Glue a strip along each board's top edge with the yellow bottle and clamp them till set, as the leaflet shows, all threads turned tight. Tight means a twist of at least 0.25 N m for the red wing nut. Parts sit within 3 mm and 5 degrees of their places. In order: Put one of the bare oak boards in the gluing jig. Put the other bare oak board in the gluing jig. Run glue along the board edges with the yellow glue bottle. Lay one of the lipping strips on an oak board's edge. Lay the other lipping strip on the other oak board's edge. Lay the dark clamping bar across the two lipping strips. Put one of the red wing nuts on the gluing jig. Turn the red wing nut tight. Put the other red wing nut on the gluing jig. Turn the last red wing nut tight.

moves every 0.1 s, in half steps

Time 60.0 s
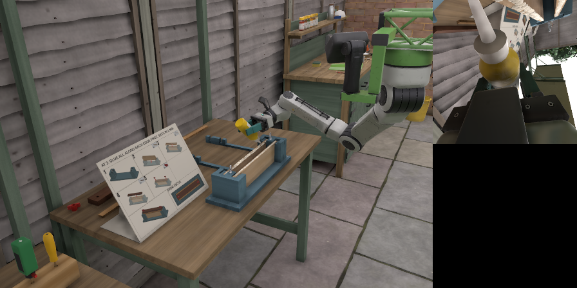C524 R522652635418520447553494415051e634652609

R527502544502500498500
R525500543502500498500e508476521
R523500539502500498500e506476521
R520498533502500498500
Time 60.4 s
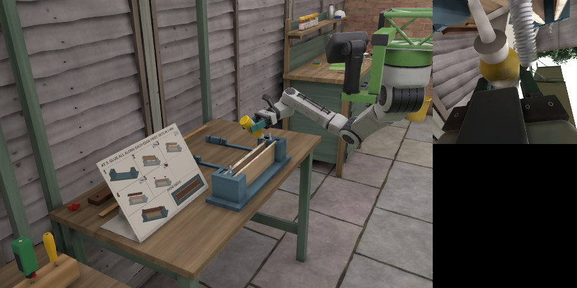C524 R527653643418522447553494415051e635647613

R512496520
R503486506
R500466500
R500446500
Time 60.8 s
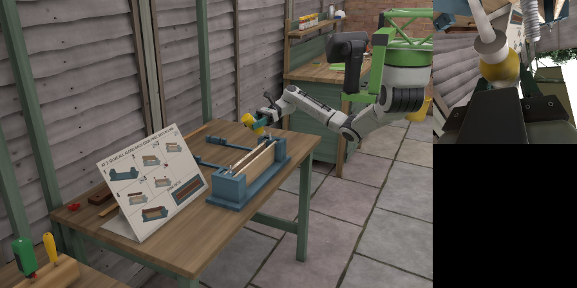C524 R529650647418523447553494415051e635646615

R500436500
R500440500
R502462500
hold
